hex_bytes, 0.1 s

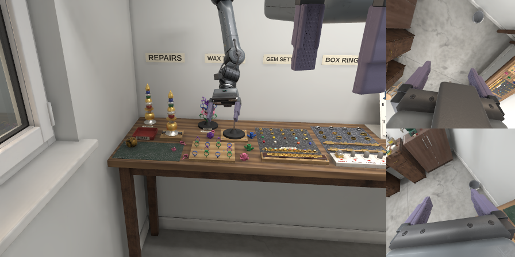R 109 407 1052, -20 61 -77, -93 14 35, 94. L 148 66 314, 0 100 0, -25 0 97, 94. Base. Camera 628, 0 39 92, 100 1 0

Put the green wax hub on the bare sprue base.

6F37EB6E77A0751848000800800800800800800000800800800
